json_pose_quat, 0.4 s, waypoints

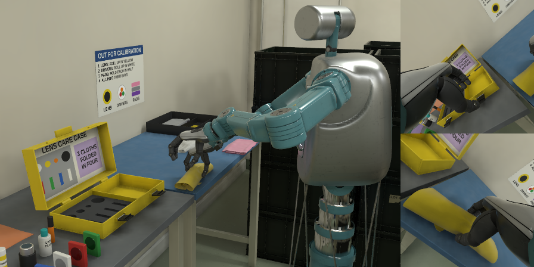R 531 40 847, 7 -1 -100, 98 -17 7, 42, tips 15 18 124, 22 74 125, 4 75 125. L 518 274 976, 34 -3 -94, -94 8 -34, 44, tips 15 -17 125, 21 -77 125, 4 -77 126. Base. Camera 116 1692 1462, 23 -94 -26, -97 -24 1
{"right": {"position": [0.531, 0.040, 0.847], "rotation": [0.027, 0.764, 0.645, 0.021], "gripper": 0.042, "thumb": [0.015, 0.018, 0.124], "index": [0.022, 0.074, 0.125], "middle": [0.004, 0.075, 0.125]}, "left": {"position": [0.518, 0.274, 0.976], "rotation": [0.115, -0.666, 0.726, -0.127], "gripper": 0.044, "thumb": [0.015, -0.017, 0.125], "index": [0.021, -0.077, 0.125], "middle": [0.004, -0.077, 0.126]}, "base": [0.000, 0.000, 0.000]}

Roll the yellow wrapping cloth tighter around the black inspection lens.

{"right": {"position": [0.533, 0.039, 0.855], "gripper": 0.027, "thumb": [0.016, 0.038, 0.120], "index": [0.021, 0.062, 0.123], "middle": [0.004, 0.067, 0.123]}, "left": {"position": [0.518, 0.274, 0.977], "gripper": 0.045, "index": [0.021, -0.076, 0.125], "middle": [0.004, -0.076, 0.125]}}
